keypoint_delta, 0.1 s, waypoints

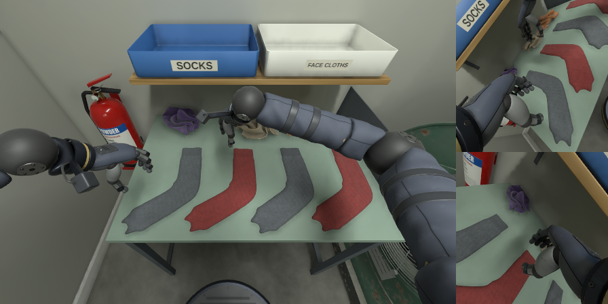R -1 432 445, 0 100 0, -31 1 95, 51, tips 15 18 124, 21 82 126, 4 85 125, -12 86 122, -28 87 109. L -242 410 270, 0 100 0, -54 0 -84, 59, tips 15 -12 124, 21 -85 126, 4 -86 125, -12 -86 122, -27 -88 109. Base. Head 0 49. Camera 1400, 0 75 66, 100 0 0

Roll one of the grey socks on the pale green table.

R461521513504501493495500513t499491500i500503500m500500500l500500500 L486529491489501503512501498t500504500i500499500m500500500r500500500 B500500500 E501499
